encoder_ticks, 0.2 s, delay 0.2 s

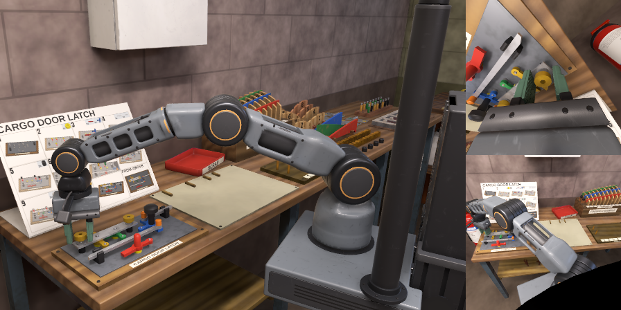R joints -30 60 51 1 69 -102, 593 306 56, -1 1 -100, 75 67 0, 33. Torso joints 510. Base. Camera -83 941 562, 40 -86 -33, -90 -43 3
1711,2734,2627,2057,2835,883,33,510,0,0,2048

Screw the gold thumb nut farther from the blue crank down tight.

1710,2736,2623,2052,2839,415,33,510,0,0,2048
